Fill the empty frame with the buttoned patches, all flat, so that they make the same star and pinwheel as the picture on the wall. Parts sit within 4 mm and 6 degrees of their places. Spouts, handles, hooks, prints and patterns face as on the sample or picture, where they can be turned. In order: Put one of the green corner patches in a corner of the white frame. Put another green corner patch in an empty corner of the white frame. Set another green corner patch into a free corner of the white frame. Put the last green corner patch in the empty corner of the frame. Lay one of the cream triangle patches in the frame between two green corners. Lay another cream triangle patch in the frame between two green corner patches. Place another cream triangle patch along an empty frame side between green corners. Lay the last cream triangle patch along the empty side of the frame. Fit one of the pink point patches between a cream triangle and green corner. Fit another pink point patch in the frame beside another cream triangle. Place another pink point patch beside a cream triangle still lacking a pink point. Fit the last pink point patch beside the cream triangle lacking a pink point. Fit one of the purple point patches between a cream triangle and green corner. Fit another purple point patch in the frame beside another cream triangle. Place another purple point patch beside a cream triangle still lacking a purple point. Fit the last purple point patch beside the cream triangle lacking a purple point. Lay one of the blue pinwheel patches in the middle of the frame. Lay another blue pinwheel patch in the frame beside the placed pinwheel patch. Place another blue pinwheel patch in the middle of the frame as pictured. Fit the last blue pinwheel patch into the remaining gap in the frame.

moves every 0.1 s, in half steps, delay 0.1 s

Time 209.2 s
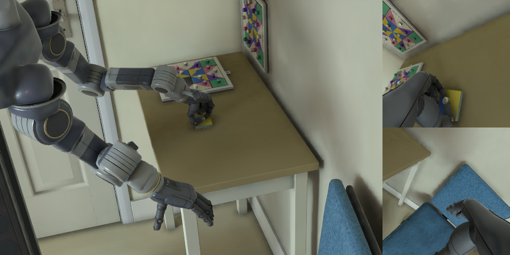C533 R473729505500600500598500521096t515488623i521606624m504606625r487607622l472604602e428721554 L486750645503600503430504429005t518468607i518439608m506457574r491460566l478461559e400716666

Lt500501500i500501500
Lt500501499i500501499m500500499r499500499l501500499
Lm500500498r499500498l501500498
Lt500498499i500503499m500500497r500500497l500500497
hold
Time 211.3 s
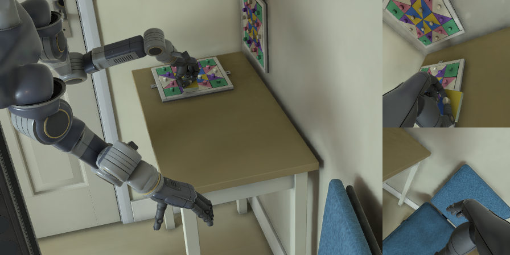C533 R473729505500600500598500521096t515488623i521606624m504606625r487607622l472604602e428721554 L476739690502600503435504424004t518467606i518441608m506456570r490459562l479460556e381709677

L479510588503494499500e480490508
L484516569e488494504
L490518541500498500500
L494516517500498500500
L497510503
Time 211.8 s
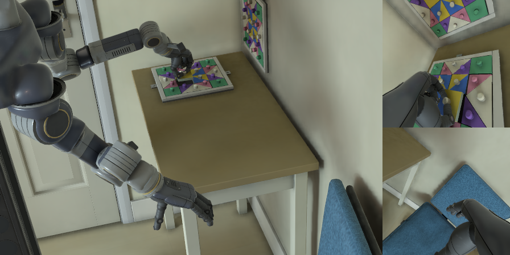C533 R473729505500600500598500521096t515488623i521606624m504606625r487607622l472604602e428721554 L471742712503600503438504422004t518467606i518441608m506456570r490459562l479460556e376707679

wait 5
L499496497
hold
hold
hold
L499506497500496500500
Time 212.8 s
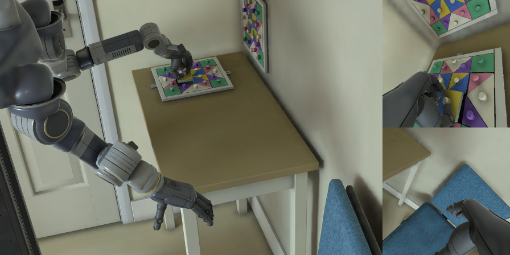C533 R473729505500600500598500521096t515488623i521606624m504606625r487607622l472604602e428721554 L471744712503600503438504421004t518467606i518441608m506456570r490459562l479460556e376707678

L499516497500492500500
L499518497
L499514497
L499508497
L499504497
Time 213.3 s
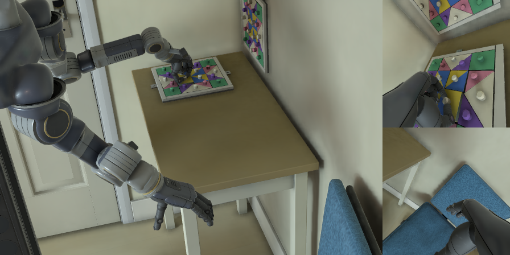C533 R473729505500600500598500521096t515488623i521606624m504606625r487607622l472604602e428721554 L471748712502600503441504419004t518467606i518441608m506456570r490459562l479460556e376709677

L499502497
L499502497
Lt501500500i500501500
L499496497t500501500i500499500
Lt500502500i500498500
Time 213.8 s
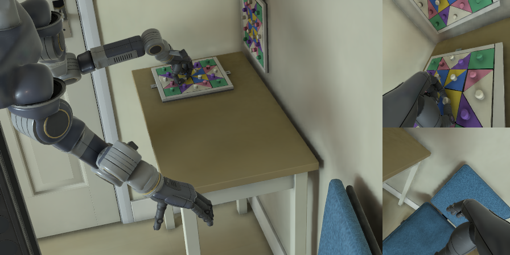C533 R473729505500600500598500521096t515488623i521606624m504606625r487607622l472604602e428721554 L471749712502600503441504419004t518467607i518441608m506456570r490459562l479460556e376710677

Lt500504501i500496500
Lt500503500
Lt500501500i500497500m500500502r500500502l500500501
L498496499t499501499i499497499m500500503l500500502
L498486499m500500503r500500502
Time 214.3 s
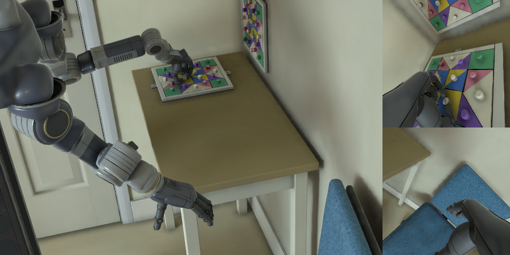C533 R473729505500600500598500521096t515488623i521606624m504606625r487607622l472604602e428721554 L471748712502600503441504419010t518471607i518436608m506456571r490459563l479460556e376710677

L498472499t500501500r500500502l500500502
L496452499502504501500m500500502e498480516
L494438500500508500500t500504500i500496500e494472521
L487430502500512500500t498512501i499488500r500501501l500501501e487470523
L482428504500518500500t497515509i498480513e482468521
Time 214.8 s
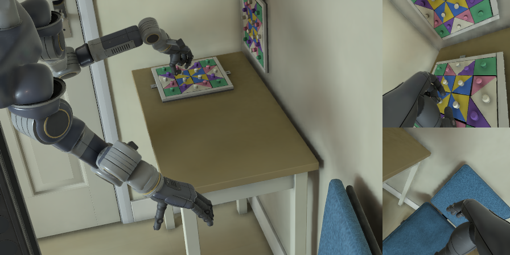C533 R473729505500600500598500521096t515488623i521606624m504606625r487607622l472604602e428721554 L470737712503600503438504422016t517475606i517431608m506456574r490459565l478460559e376706680

L474430508500522500500t498516516i498482518e474468518
L466436513500522500500t502514515l501500500
L451454518500520500500t501508507i500496504
L441472521500520500500t501503502
L434486525500520500500
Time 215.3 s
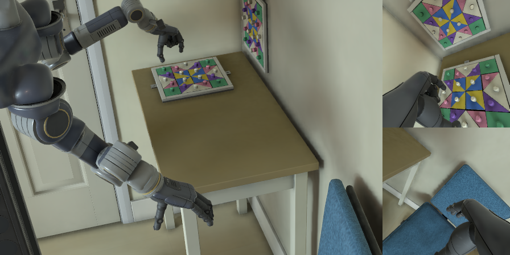C533 R473729505500600500598500521096t515488623i521606624m504606625r487607622l472604602e428721554 L460722716503600503424504435048t516496624i515410625m506456574r490460566l479461559e368699683

L434494525500518500500t500502500
L449498518498512499500t499501500e460500486
L467500509498508499500e473496492
L483500505500504500500t499500500
hold
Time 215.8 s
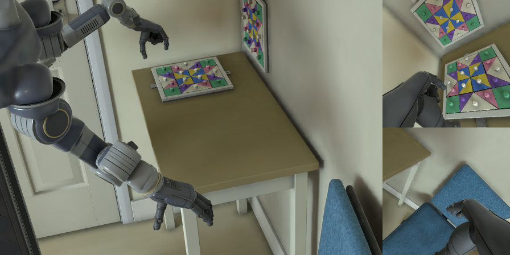C533 R473729505500600500598500521096t515488623i521606624m504606625r487607622l472604602e428721554 L447721722504600502416504445049t515497624i515409625m506456574r490460566l479461559e356699680

hold
hold
hold
hold
hold
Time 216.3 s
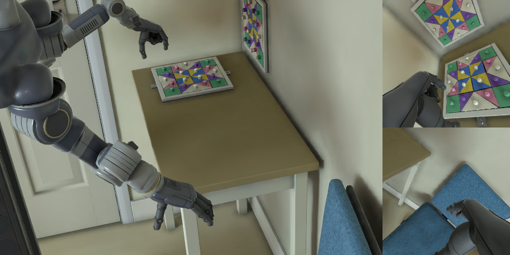C533 R473729505500600500598500521096t515488623i521606624m504606625r487607622l472604602e428721554 L447721722504600502416504445050t515497624i515409625m506456574r490460566l479461559e355699680

hold
hold
hold
hold
hold
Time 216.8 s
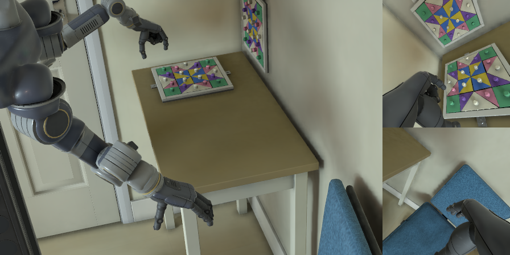C533 R473729505500600500598500521096t515488623i521606624m504606625r487607622l472604602e428721554 L447721722504600502416504445050t515497624i515409625m506456574r490460566l479461559e355698680

done
